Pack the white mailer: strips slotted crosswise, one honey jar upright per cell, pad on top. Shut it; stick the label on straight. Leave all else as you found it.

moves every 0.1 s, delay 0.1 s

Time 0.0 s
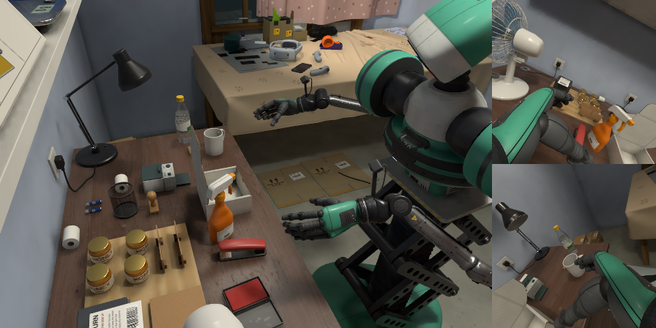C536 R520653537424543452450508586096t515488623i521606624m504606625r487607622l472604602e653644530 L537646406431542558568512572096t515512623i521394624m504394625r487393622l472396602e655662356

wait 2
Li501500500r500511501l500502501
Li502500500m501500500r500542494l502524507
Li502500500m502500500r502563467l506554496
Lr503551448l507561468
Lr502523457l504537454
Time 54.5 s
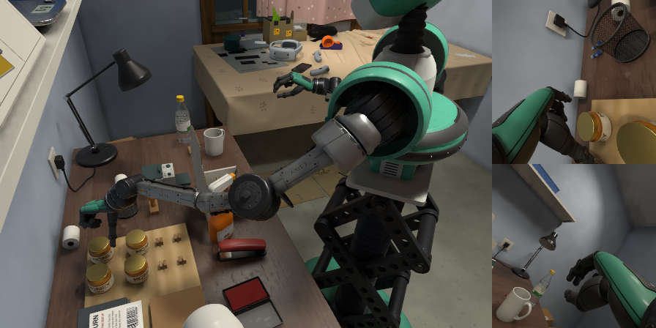C536 R535639565418557508443418505013t515533624i524561625m507561625r490540566l478539559e667618539 L399680417474591468584505446072t515512623i515394624m506457574r490460566l479461559e507621387

L500504495t500488501i500511501
L500507496t500489500i500512500
L500508499i500504500
L500508500i500504500
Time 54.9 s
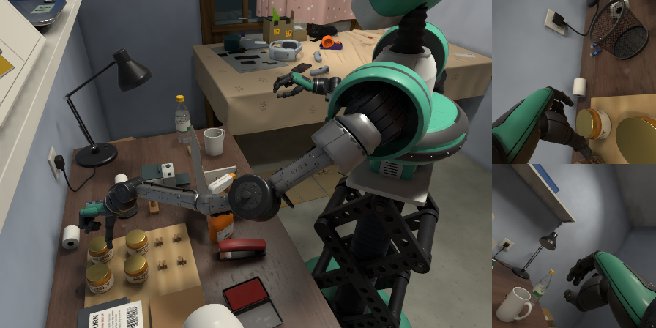C536 R535639565418557508443418505013t515533624i524561625m507561625r490540566l478539559e667618539 L399682415474591468584505445053t515500626i515408625m506457574r490460566l479461559e507621387

L500508500i500501500
L500507500t500501500i500507500m500500499r500500499
L500506500t500498500i500501500m501500500r500499500
L500505500t500495500i500504500r500500499
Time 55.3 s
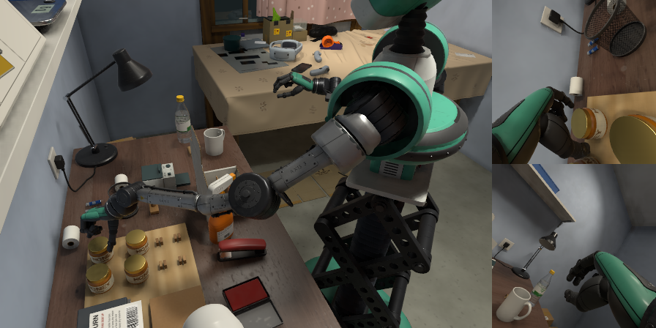C536 R535639565418557508443418505013t515533624i524561625m507561625r490540566l478539559e667618539 L399685415474591468584505445048t515497624i515412625m506457574r490460566l479461559e507621389

Lt500498500i500498500r500500501
Lr499500500
Lm499500500r500500501
Lr500499500
Lt500498500i500502500
Lt500496500i500505500
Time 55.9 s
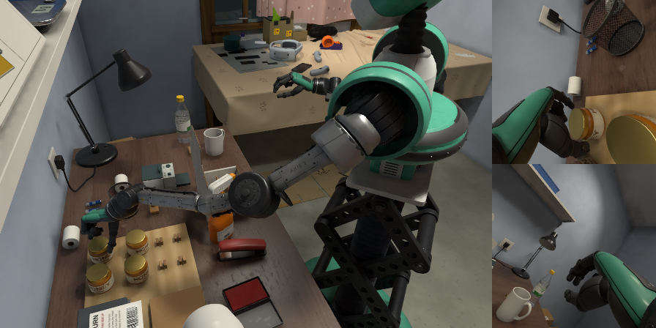C536 R535639565418557508443418505013t515533624i524561625m507561625r490540566l478539559e667618539 L399687415474591468584505445045t515495625i515412626m506457574r490460566l479461559e507621390

hold
Lt500496500i500505500r500501500
Lt500497500i500505500
Lt500497500i500505500
Lt500497500i500499500
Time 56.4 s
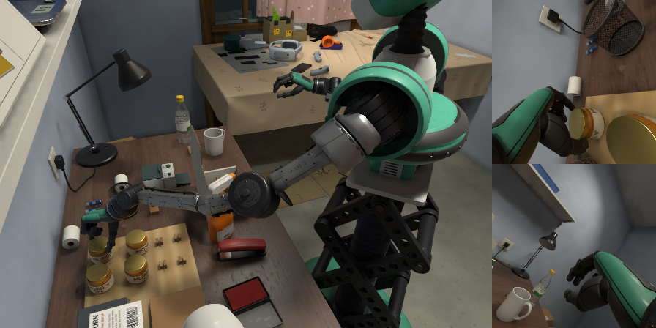C536 R535639565418557508443418505013t515533624i524561625m507561625r490540566l478539559e667618539 L399687415474591468584505445037t515489625i515419626m506457574r490460566l479461559e507621390

Lt500496500
Lt500496500i500499500
Lt500496500
Lt500496500
Lt500493499i500508499m500500499r500500499
Lt501485498i501517498m501500497r500500497l501499498
Lt501478495i502524496
L500498500m500500497r500500497l501500497
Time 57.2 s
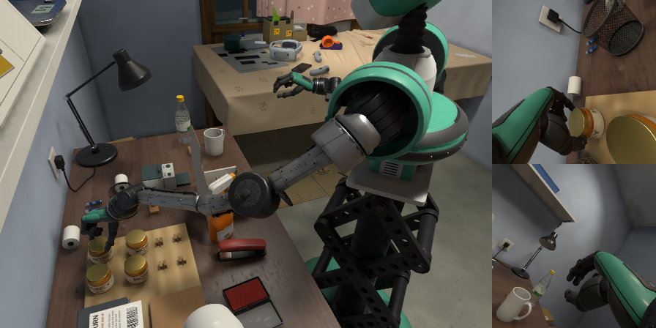C536 R535639565418557508443418505013t515533624i524561625m507561625r490540566l478539559e667618539 L399687415474591468584505445031t515484624i515419625m506457573r490460565l479461559e507621389

L500493500t501476495i502524496m500500497r500500497l500500498
L500484500m500500497r500500497l500500498
L501473501m500500497r500500497l500500498
L502466503m500500497r500500497l501499498
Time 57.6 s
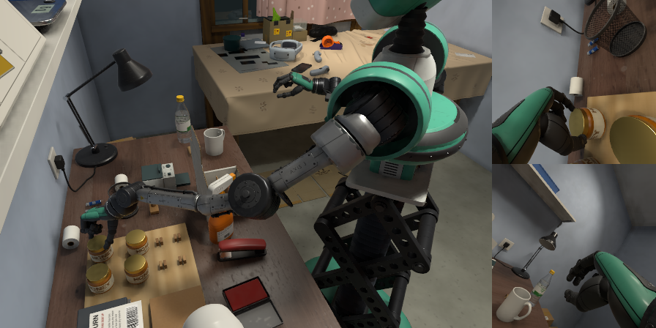C536 R534639565418557508443418505013t515533624i524561625m507561625r490540566l478539559e667618539 L398684415474591468584505445030t515483624i515420625m506457569r490460561l479461556e507621388

L503469503
L503477503m500500497r500499498l500499498
L502488501
hold
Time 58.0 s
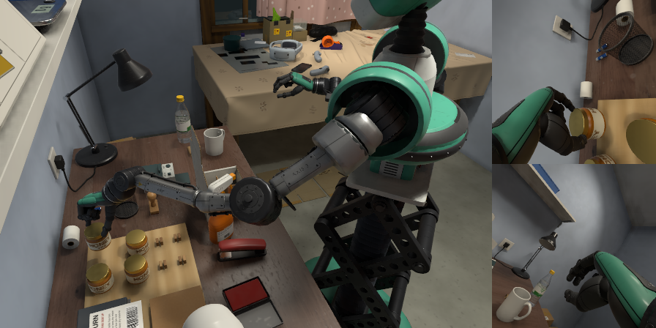C536 R535639565418557508443418505013t515533624i524561625m507561625r490540566l478539559e667617539 L400672416474591468584505445030t515483624i515420625m506456566r490460559l479460553e508620383

L500498500m500499498r500499498l500499498
hold
hold
Lr499498499
